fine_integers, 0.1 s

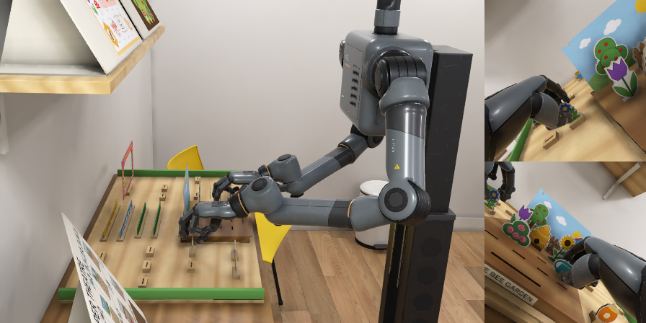R 462 -96 45, 53 2 -85, 85 6 53, 13, tips 17 43 122, 26 74 125, 6 73 125, -12 33 67. L 540 169 59, 41 -2 -91, -91 6 -41, 20, tips 17 -36 123, 26 -73 125, 6 -73 125, -12 -33 68. Base. Camera 486 1488 704, -4 -95 -31, -100 4 3
46247,-9568,4545,18431,19638,5492,1346,1750,4323,12197,2596,7353,12458,560,7286,12517,-1246,3334,6747,54032,16896,5877,-19270,20559,-4391,2002,1686,-3641,12332,2589,-7282,12467,560,-7304,12480,-1245,-3320,6766,0,0,0

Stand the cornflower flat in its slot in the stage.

46251,-9570,4540,18434,19638,5494,1386,1758,4261,12232,2613,7344,12461,560,7290,12422,-1219,3309,6788,54033,16891,5873,-19271,20560,-4390,0,2178,-6201,11238,2483,-6379,12369,560,-6727,12530,-1217,-3296,6809,0,0,0
